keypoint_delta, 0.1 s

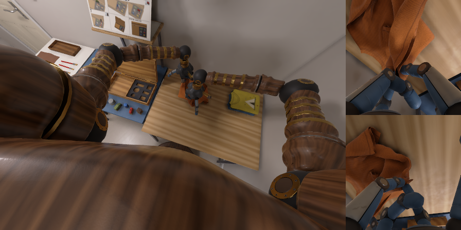R 153 815 462, -1 100 8, -98 1 -17, 1, tips 0 -9 178, 140 0 161, -1 12 179, 26 0 113. L 100 808 629, 10 99 5, -32 8 -95, 0, tips 0 3 174, -26 0 114, 0 -17 181, -141 0 161. Base. Head 18 69. Camera 934, 0 93 36, 100 0 0

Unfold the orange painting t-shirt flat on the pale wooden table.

R508494492493501498503501497t500506497i500500500m501493497r500500501 L496491490501500496501500496t500499500i500500500m500511494r500500500 B500500500 E500500
